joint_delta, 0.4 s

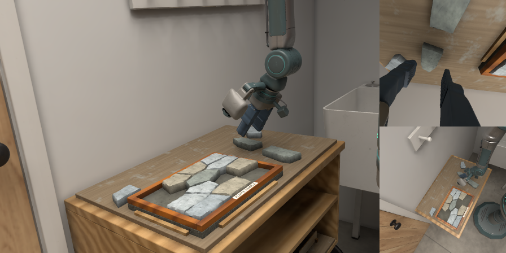R joints 5 55 126 -3 -36 9, 559 -43 79, 56 -2 -83, 17 98 9, 57. Torso joints 377. Base. Camera 2 836 397, 63 -72 -27, -77 -64 -9

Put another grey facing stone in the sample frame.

R499505483556513493500 B500500500
